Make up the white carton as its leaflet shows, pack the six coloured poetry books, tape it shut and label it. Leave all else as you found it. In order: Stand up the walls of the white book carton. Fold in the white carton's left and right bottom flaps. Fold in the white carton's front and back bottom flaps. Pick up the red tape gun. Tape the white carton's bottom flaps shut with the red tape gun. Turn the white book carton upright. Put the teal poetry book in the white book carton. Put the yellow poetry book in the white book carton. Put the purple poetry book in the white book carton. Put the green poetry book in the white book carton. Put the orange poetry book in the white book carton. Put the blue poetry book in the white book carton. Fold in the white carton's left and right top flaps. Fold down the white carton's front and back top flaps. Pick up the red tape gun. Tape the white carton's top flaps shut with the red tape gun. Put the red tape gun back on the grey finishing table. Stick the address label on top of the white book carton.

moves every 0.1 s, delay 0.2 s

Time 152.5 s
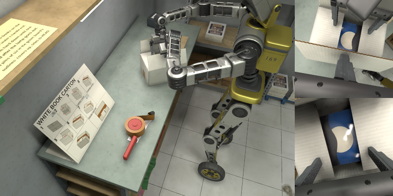C549 R522738552507597478404500471110e586679588 L525724529487590542595500530000e531676435

L498526507
L500523501
L501518498
L501511497
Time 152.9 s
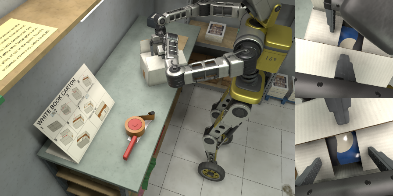C549 R522738552507597478404500471110e586679588 L524732535486589543595500530000e531681439

hold
hold
R500477499 L501496485
R500452498499502500500e500476507 L502488473
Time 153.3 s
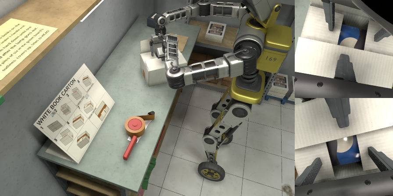C549 R522738552507597478404500471110e586679588 L524735535486589543595500530000e531682439

R499450497496512499500e503478509 L500489466
R498463497493522497500e505487509 L498496465
R496471498491527497500 L495503466
R495473497491529497500 L494509468
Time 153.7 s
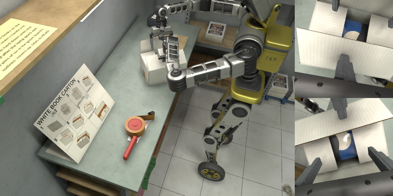C549 R522721551505596473401500483110e587671591 L524731524487589543595500530000e533679427

R494476497491529496500 L492517474
R491479499490529497500 L490524483500499499500
R485483502491530497500 L487526497
R480487503491530496500e502497502 L486524508
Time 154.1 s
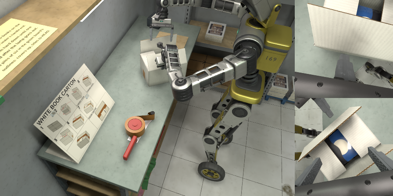C549 R519709550495591460404506526110e591670596 L521736512487590543595500530000e536680416

R477494503490529497500e501500501 L492515508
R478502504491529497500e503504502 L498505503
R482510503491530497500e504509504 L500500501500500501500
R485515501491530497500e507511506
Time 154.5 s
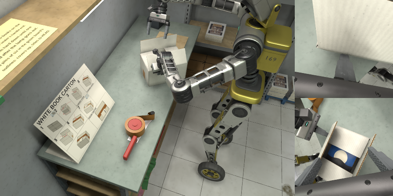C549 R511705552479586453426517565110e591670596 L516744513487590542595499531000e536683420

R489521499491529497500e509513507
R493521495491527497500
R500513486493517497500
R506503476494505498500
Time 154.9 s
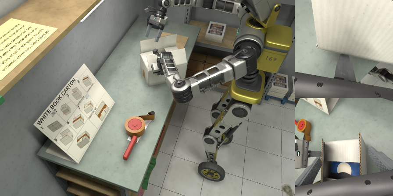C549 R505711552464581455457529586110e593674598 L516744513487590542595500531000e536683420

R509502474494499499500
R510507476493496500500
R511513478492494500500
R510520481493493500500 L500497498500500500510
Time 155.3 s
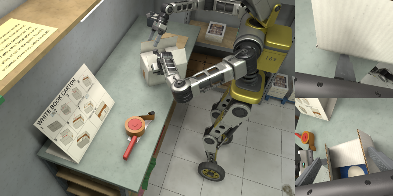C549 R507714543459577452471539587110e595678599 L516744513487590542595500531000e536683420

R510526485494492500500 L504482484500500500508
R509528490497491502500 L509468468499500500504
R508528495502490504500 L511468455493503500500e511474466
R507527499507490506491e502507499 L511476447487507500510
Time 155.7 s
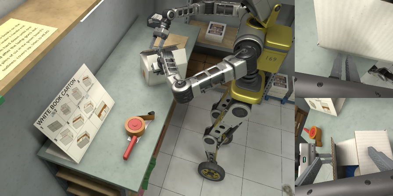C549 R510720537462572442462545581109e596684598 L517741510487590542595500531009e537682417

R506525503512488508500e501501501 L507485442485508499500
R507521503515486509482 L502494440484507499507
R504518508516485510500 L492501440482508500500
R503515507515484509484 L482506442480510500506
